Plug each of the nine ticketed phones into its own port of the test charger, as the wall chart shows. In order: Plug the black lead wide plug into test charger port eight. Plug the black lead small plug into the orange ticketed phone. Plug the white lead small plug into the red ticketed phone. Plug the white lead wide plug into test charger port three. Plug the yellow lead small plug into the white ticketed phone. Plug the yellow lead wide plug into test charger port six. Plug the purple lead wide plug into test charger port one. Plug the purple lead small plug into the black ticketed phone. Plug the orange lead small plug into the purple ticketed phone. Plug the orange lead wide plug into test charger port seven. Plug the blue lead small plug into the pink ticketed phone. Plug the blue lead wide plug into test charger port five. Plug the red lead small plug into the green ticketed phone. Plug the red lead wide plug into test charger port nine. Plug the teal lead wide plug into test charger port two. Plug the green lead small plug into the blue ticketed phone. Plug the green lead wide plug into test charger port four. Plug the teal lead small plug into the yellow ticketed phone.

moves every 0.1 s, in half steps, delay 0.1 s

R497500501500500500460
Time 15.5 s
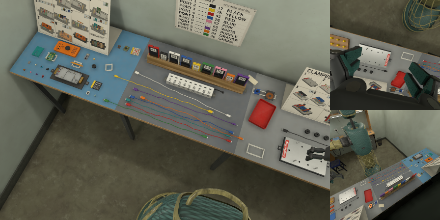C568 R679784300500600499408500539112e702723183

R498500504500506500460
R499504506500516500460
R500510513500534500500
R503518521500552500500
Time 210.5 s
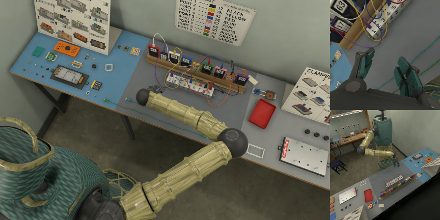C568 R490830406520587544511543410062e568736309

R386508514473534527500
R393514514474534525500
R404526513472534524500
R421536510473532522500
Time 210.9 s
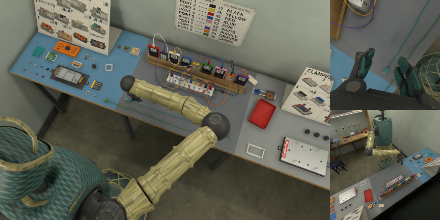C568 R468832408512596524483526405062e555742328

R437544506476530517500
R453540504480524513500e466550528
R470528503485516508500e480544513
R486516502493508505500e492528503
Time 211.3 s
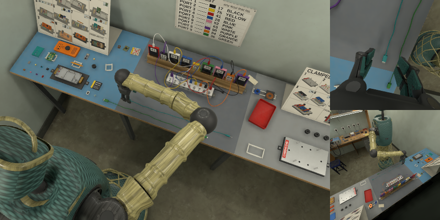C568 R453841409501600502459502409062e545752338

R494506499e497510501
R500500500500500500500e500500500
Re500502500
hold
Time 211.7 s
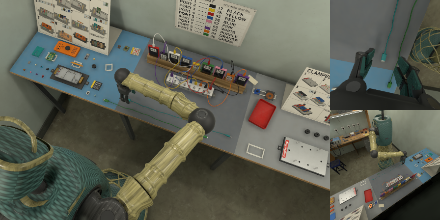C568 R452843409500600500457500410062e544756339

R503504499500500500464
R504512497500498500500
R505524498500494500500
R507536499500492500500
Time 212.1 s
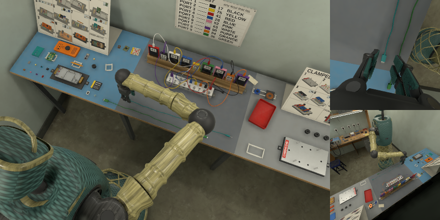C568 R452845409500600500458500409030e544757338

R507542499500492500500
R504542500500494500500
R503536499
R501532498502498501500
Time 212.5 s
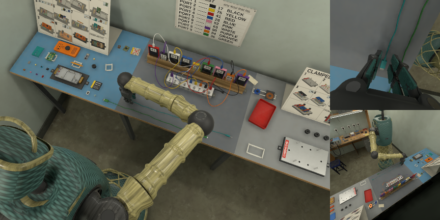C568 R454853409500600499462499407026e543761338

R500524500
R500514500
R497506501
hold
